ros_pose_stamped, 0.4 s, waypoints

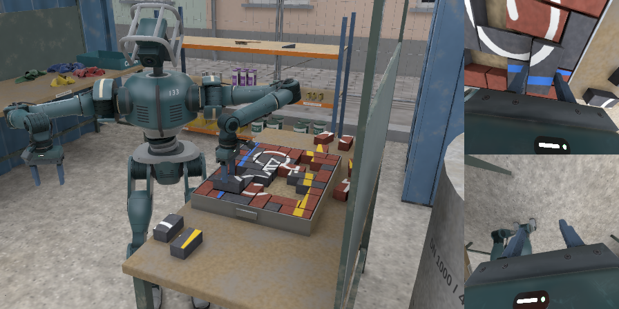R 408 -360 170, -1 0 -100, 0 -100 0, 68. L 339 252 118, 0 0 -100, 86 -51 0, 52. Base. Camera 1668 126 811, -91 9 -41, 11 99 0
right_pose: {position: {x: 0.4076, y: -0.3602, z: 0.1703}, orientation: {x: 1.000, y: -0.002, z: -0.003, w: 0.001}}
right_gripper: {position: 0.0678}
left_pose: {position: {x: 0.3388, y: 0.2516, z: 0.1184}, orientation: {x: 0.869, y: 0.495, z: 0.001, w: 0.000}}
left_gripper: {position: 0.0518}
base: {forward: 0.0000, left: 0.0000, turn_left: 0.000}

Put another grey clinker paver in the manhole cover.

right_pose: {position: {x: 0.4074, y: -0.3603, z: 0.1704}, orientation: {x: 1.000, y: -0.002, z: -0.002, w: 0.001}}
left_pose: {position: {x: 0.3382, y: 0.2516, z: 0.0964}, orientation: {x: 0.869, y: 0.495, z: 0.001, w: 0.000}}
left_gripper: {position: 0.0408}
base: {forward: -0.0001, left: 0.0001, turn_left: 0.000}
